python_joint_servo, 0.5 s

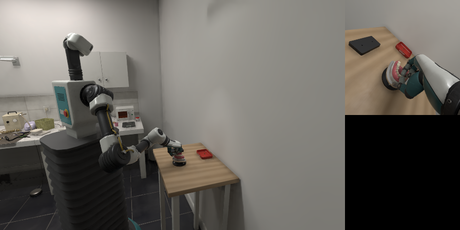R joints -30 42 122 -6 -56 63, 348 -409 922, 16 -8 -98, 88 -44 18, 0, tips 18 37 107, 19 52 107, 6 44 66, -10 42 58, -22 41 53. Torso joints 441. Base. Camera -430 -959 1441, 78 58 -25, 59 -81 -2
arm.servo_j([-0.530, 0.741, 2.123, -0.098, -0.976, 1.091])
arm.gripper.move(0.000)
arm.move_thumb(0.018, 0.037, 0.107)
arm.move_index(0.019, 0.052, 0.107)
arm.move_middle(0.006, 0.044, 0.066)
arm.move_ring(-0.010, 0.042, 0.058)
arm.move_little(-0.022, 0.041, 0.053)
torso.move(0.441)
base.move(0.000, 0.000, 0.000)

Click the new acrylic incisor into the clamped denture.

arm.servo_j([-0.525, 0.728, 2.111, -0.101, -0.968, 1.080])
arm.move_thumb(0.018, 0.040, 0.106)
arm.move_index(0.020, 0.049, 0.105)
arm.move_little(-0.022, 0.041, 0.054)
